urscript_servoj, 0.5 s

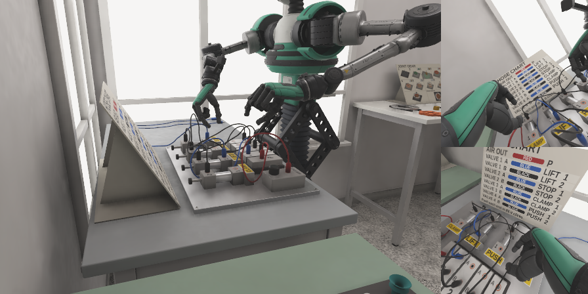R joints 75 7 -90 86 -123 58 -95, 423 204 125, -32 41 -86, 95 20 -26, 14, tips 15 26 124, 15 67 126, 6 44 74, -10 40 66, -21 39 59. L joints 85 123 -112 125 39 10 40, 372 436 191, 57 -16 -81, -81 7 -59, 15, tips 15 -26 124, 15 -68 125, 6 -44 74, -10 -40 66, -21 -39 59. Torso joints 351. Base. Camera 698 1172 365, -28 -91 -31, -95 30 0
servoj([1.3037, 0.1152, -1.5667, 1.4954, -2.1382, 1.0057, -1.6532]) # right
rq_move(217) # right
set_thumb([0.015, 0.026, 0.124]) # right
set_index([0.015, 0.067, 0.126]) # right
set_middle([0.006, 0.044, 0.074]) # right
set_ring([-0.010, 0.040, 0.066]) # right
set_little([-0.021, 0.039, 0.059]) # right
servoj([1.4882, 2.1494, -1.9611, 2.1790, 0.6838, 0.1708, 0.7028]) # left
rq_move(216) # left
set_thumb([0.015, -0.026, 0.124]) # left
set_index([0.015, -0.068, 0.125]) # left
set_middle([0.006, -0.044, 0.074]) # left
set_ring([-0.010, -0.040, 0.066]) # left
set_little([-0.021, -0.039, 0.059]) # left
set_torso([0.351])
set_base([0.000, 0.000, 0.0000])

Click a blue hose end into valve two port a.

servoj([1.4513, 0.1101, -1.5846, 1.2778, -1.9557, 1.2821, -1.8834]) # right
set_middle([0.006, 0.044, 0.073]) # right
rq_move(217) # left
set_index([0.015, -0.067, 0.125]) # left
set_base([0.000, 0.000, -0.0002])
